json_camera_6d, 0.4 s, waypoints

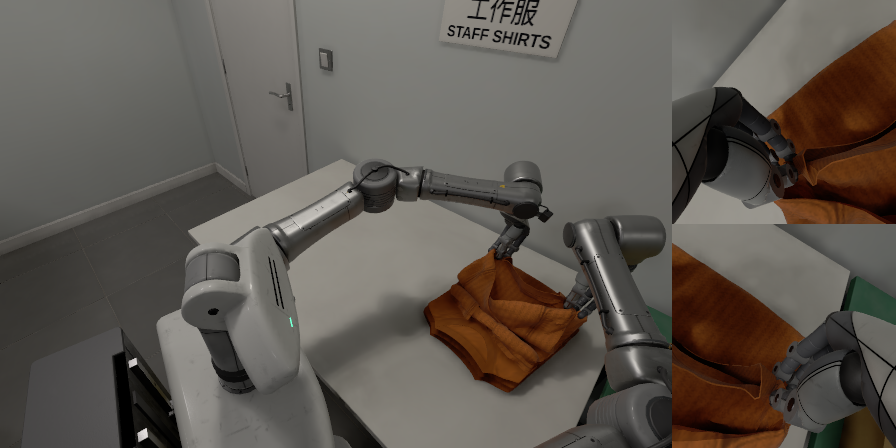R 548 192 765, -38 85 38, 77 5 64, 0, tips 19 50 131, 27 63 136, 7 60 136, -11 53 132. L 450 87 900, -38 84 38, -77 -5 -64, 0, tips 19 -51 131, 26 -63 137, 5 -59 135, -11 -53 131. Base. Camera 792, -2 -78 -63
{"right": {"position": [0.548, 0.192, 0.765], "rotation": [-0.521, -0.531, 0.668, 0.766, 0.055, 0.640], "gripper": 0.000, "thumb": [0.019, 0.050, 0.131], "index": [0.027, 0.063, 0.136], "middle": [0.007, 0.060, 0.136], "ring": [-0.011, 0.053, 0.132]}, "left": {"position": [0.450, 0.087, 0.900], "rotation": [0.520, 0.533, -0.667, -0.767, -0.053, -0.640], "gripper": 0.000, "thumb": [0.019, -0.051, 0.131], "index": [0.026, -0.063, 0.137], "middle": [0.005, -0.059, 0.135], "ring": [-0.011, -0.053, 0.131]}, "base": [0.000, 0.000, 0.000]}

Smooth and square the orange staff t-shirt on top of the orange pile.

{"right": {"position": [0.562, 0.199, 0.782], "rotation": [-0.520, -0.530, 0.670, 0.770, 0.049, 0.636], "gripper": 0.000, "thumb": [0.022, 0.080, 0.114], "index": [0.021, 0.038, 0.125], "middle": [0.006, 0.046, 0.129], "ring": [-0.011, 0.054, 0.132]}, "left": {"position": [0.464, 0.094, 0.917], "rotation": [0.520, 0.534, -0.667, -0.767, -0.051, -0.639], "gripper": 0.000, "thumb": [0.022, -0.079, 0.115], "index": [0.021, -0.037, 0.125], "middle": [0.006, -0.048, 0.129], "ring": [-0.011, -0.053, 0.131]}, "base": [0.000, 0.000, -0.001]}
